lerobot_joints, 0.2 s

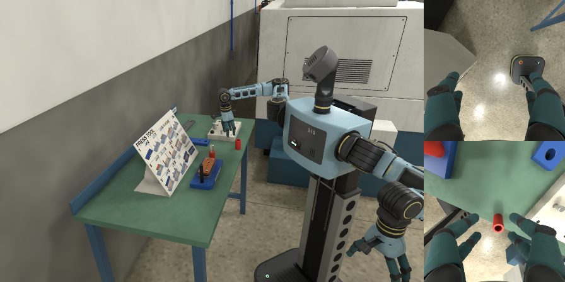R joints 85 137 -91 117 -88 91 -96, 139 -561 987, -11 6 -99, -24 -97 -3, 49, tips 18 -32 131, 19 32 131, -19 32 131, -19 -32 131. L joints 121 109 -99 119 -89 112 -79, 298 480 1081, 0 0 -100, 0 -100 0, 112, tips 19 66 131, 19 -66 131, -19 -66 131, -19 66 131. Torso joints 734. Base. Camera 892 756 1738, -39 -79 -47, -89 45 -3
{"right_j1.pos": 85.1, "right_j2.pos": 137.0, "right_j3.pos": -91.5, "right_j4.pos": 117.1, "right_j5.pos": -87.9, "right_j6.pos": 91.3, "right_j7.pos": -96.5, "right_grip.pos": 43, "right_thumb_x.pos": 18.3, "right_thumb_y.pos": -32.4, "right_thumb_z.pos": 130.9, "right_index_x.pos": 18.6, "right_index_y.pos": 32.4, "right_index_z.pos": 131.2, "right_middle_x.pos": -18.6, "right_middle_y.pos": 32.1, "right_middle_z.pos": 131.0, "right_ring_x.pos": -18.6, "right_ring_y.pos": -31.8, "right_ring_z.pos": 131.1, "left_j1.pos": 120.6, "left_j2.pos": 109.4, "left_j3.pos": -98.9, "left_j4.pos": 118.9, "left_j5.pos": -89.0, "left_j6.pos": 112.4, "left_j7.pos": -79.5, "left_grip.pos": 100, "left_thumb_x.pos": 18.6, "left_thumb_y.pos": 66.1, "left_thumb_z.pos": 131.1, "left_index_x.pos": 18.6, "left_index_y.pos": -66.1, "left_index_z.pos": 131.0, "left_middle_x.pos": -18.6, "left_middle_y.pos": -66.1, "left_middle_z.pos": 131.0, "left_ring_x.pos": -18.6, "left_ring_y.pos": 66.1, "left_ring_z.pos": 131.0, "t1.pos": 734.0, "forward.pos": 0.0, "left.pos": 0.0, "turn_left.pos": 0.0}

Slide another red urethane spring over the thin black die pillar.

{"right_j1.pos": 83.7, "right_j2.pos": 145.6, "right_j3.pos": -95.7, "right_j4.pos": 119.7, "right_j5.pos": -89.7, "right_j6.pos": 89.9, "right_j7.pos": -91.7, "right_grip.pos": 44, "right_thumb_x.pos": 18.3, "right_thumb_y.pos": -32.2, "right_thumb_z.pos": 130.8, "right_index_x.pos": 18.6, "right_index_y.pos": 32.5, "right_index_z.pos": 131.2, "right_middle_x.pos": -18.6, "right_middle_y.pos": 32.2, "right_middle_z.pos": 130.8, "right_ring_x.pos": -18.6, "right_ring_y.pos": -32.2, "right_ring_z.pos": 131.4, "left_j1.pos": 120.6, "left_j2.pos": 109.4, "left_j3.pos": -98.9, "left_j4.pos": 118.9, "left_j5.pos": -88.9, "left_j6.pos": 112.4, "left_j7.pos": -79.5, "left_grip.pos": 100, "left_thumb_x.pos": 18.6, "left_thumb_y.pos": 66.1, "left_thumb_z.pos": 131.0, "left_index_x.pos": 18.6, "left_index_y.pos": -66.1, "left_index_z.pos": 131.0, "left_middle_x.pos": -18.6, "left_middle_y.pos": -66.1, "left_middle_z.pos": 131.0, "left_ring_x.pos": -18.6, "left_ring_y.pos": 66.1, "left_ring_z.pos": 131.0, "t1.pos": 733.6, "forward.pos": -0.1, "left.pos": 0.1, "turn_left.pos": 0.0}
